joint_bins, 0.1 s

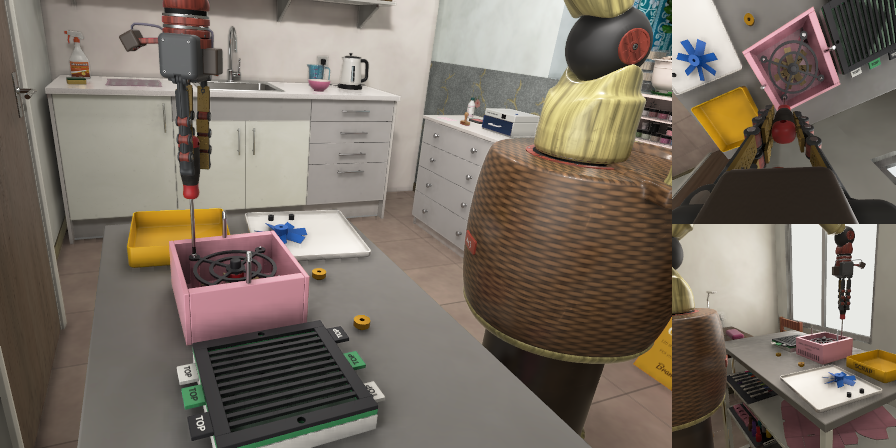R joints -10 31 25 71 1 53 -167, 706 126 238, 0 1 -100, 5 100 1, 29. Torso joints 366. Camera 510 848 434, -4 -93 -37, -100 2 7

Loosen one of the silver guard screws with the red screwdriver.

128 127 128 128 128 128 164 40 128
